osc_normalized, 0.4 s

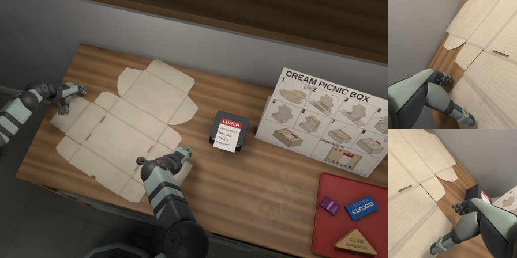R 583 -173 917, -11 3 -99, 96 -24 -11, 81, tips 13 -10 103, 18 89 104, 3 90 105, -11 90 102. L 704 281 886, -10 3 -99, -96 25 11, 81, tips 13 10 103, 18 -89 104, 3 -89 105, -11 -90 102. Base. Camera 326 -317 1952, 35 11 -93, 31 -95 0

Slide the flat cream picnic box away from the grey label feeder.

[0.017, -0.003, -0.221, 0.000, 0.000, 0.000, -1.00, 0.000, 0.000, 0.000, 0.000, 0.000, 0.000, 0.000, 0.000, 0.000, 0.000, 0.000, 0.000, -0.008, 0.000, -0.080, 0.000, 0.000, 0.000, -1.00, 0.000, 0.000, 0.000, 0.000, 0.000, 0.000, 0.000, 0.000, 0.000, 0.000, 0.000, 0.000, 0.000, 0.000, 0.000]
